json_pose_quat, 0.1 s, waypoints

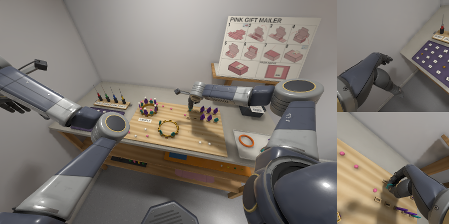R 619 -291 85, 2 0 -100, 90 -43 1, 0, tips 15 38 124, 23 53 125, 6 52 125, -10 40 59, -21 40 54. L 535 403 280, 0 1 -100, -64 -77 0, 96, tips 15 12 123, 21 -106 124, 4 -106 125, -13 -107 122, -28 -104 102. Base. Camera 113 -20 595, 68 -16 -71, -23 -97 0
{"right": {"position": [0.619, -0.291, 0.085], "rotation": [0.004, 0.844, 0.536, 0.007], "gripper": 0.000, "thumb": [0.015, 0.038, 0.124], "index": [0.023, 0.053, 0.125], "middle": [0.006, 0.052, 0.125], "ring": [-0.010, 0.040, 0.059], "little": [-0.021, 0.040, 0.054]}, "left": {"position": [0.535, 0.403, 0.280], "rotation": [0.002, -0.940, 0.342, 0.003], "gripper": 0.096, "thumb": [0.015, 0.012, 0.123], "index": [0.021, -0.106, 0.124], "middle": [0.004, -0.106, 0.125], "ring": [-0.013, -0.107, 0.122], "little": [-0.028, -0.104, 0.102]}, "base": [0.000, 0.000, 0.000]}

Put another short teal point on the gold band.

{"right": {"position": [0.596, -0.204, 0.088], "rotation": [0.000, 0.840, 0.543, -0.001], "thumb": [0.017, 0.053, 0.118], "index": [0.022, 0.045, 0.121], "middle": [0.006, 0.045, 0.122], "ring": [-0.010, 0.041, 0.058], "little": [-0.021, 0.040, 0.053]}, "left": {"position": [0.535, 0.404, 0.280]}, "base": [0.000, -0.001, 0.000]}
